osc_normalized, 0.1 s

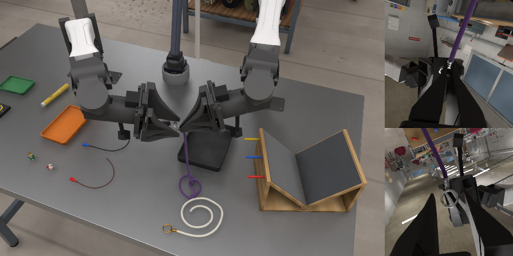R 452 139 1078, -27 94 -19, -96 -24 16, 40. L 443 161 1071, 34 -91 -22, 93 37 -7, 6. Camera 962 318 1645, -66 -18 -73, -25 97 -1

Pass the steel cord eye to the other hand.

[0.002, 0.015, 0.001, 0.008, -0.008, 0.000, 0.66, 0.001, 0.003, -0.001, 0.003, -0.004, 0.001, 1.00]
